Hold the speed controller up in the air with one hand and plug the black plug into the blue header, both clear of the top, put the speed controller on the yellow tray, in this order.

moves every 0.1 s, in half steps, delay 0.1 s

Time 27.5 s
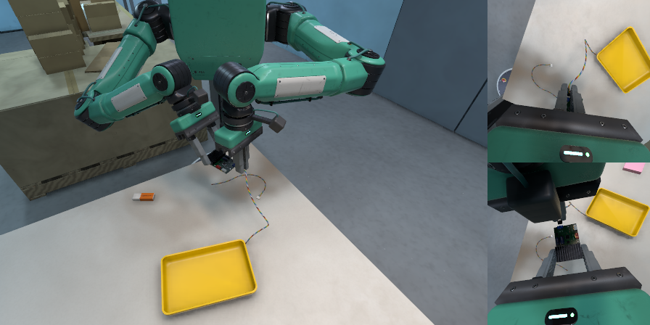C542 R480615378544583467439500421050e382612432 L496614367505600496437500422008e572574417

hold
hold
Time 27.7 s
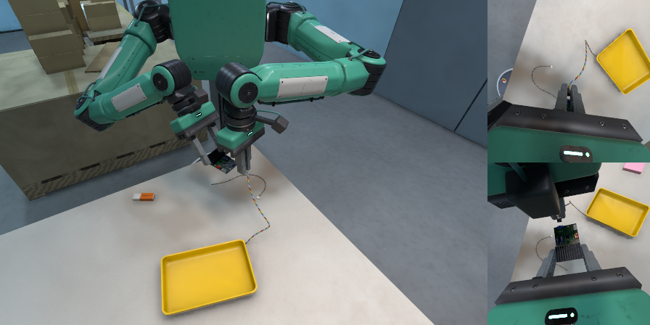C542 R480615378544583466439500421050e382612432 L497614367505600496437500422008e573574418

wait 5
L499498503502500503500
L498498504504500507500
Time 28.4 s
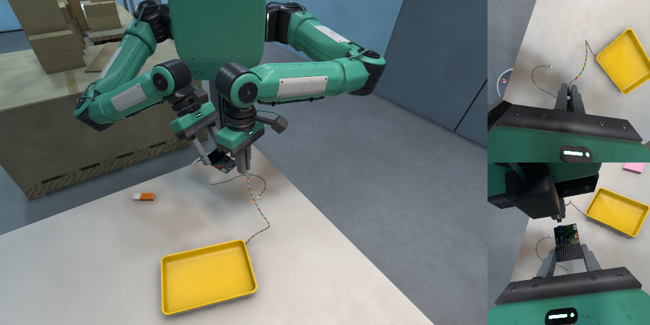C542 R480615378544583466439500421050e382612432 L497614367504600496437500422008e573574418

L498498504506500510500
L496498505508500514500
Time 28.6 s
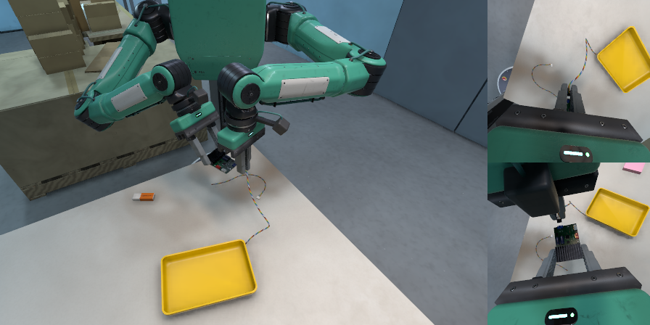C542 R480615378544583466439500421050e382612432 L497614367502600498437500422008e573574418

L498498504509500511500
L498500504507500507500
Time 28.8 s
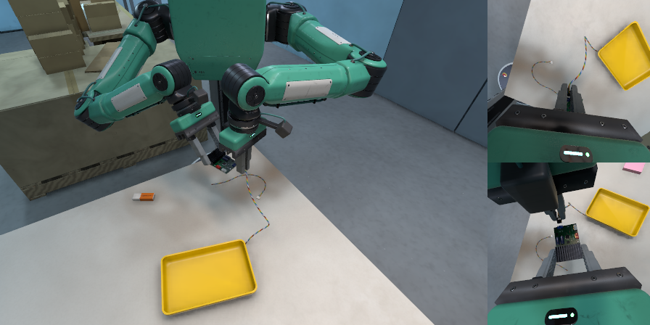C542 R480615378544583466439500421050e382612432 L497614367497600502437499422008e574575418

hold
hold
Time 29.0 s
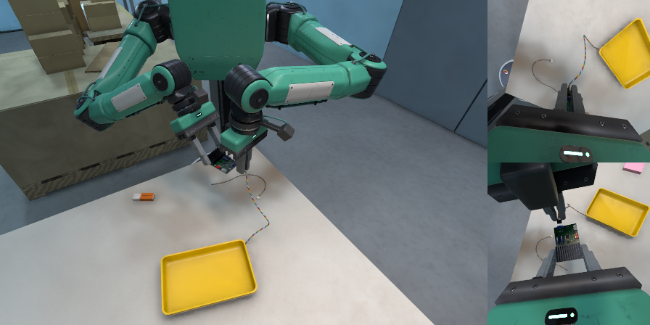C542 R480615378544583466439500421050e382612432 L496615368495600504437500422008e574576418

hold
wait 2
L498498504499502503500
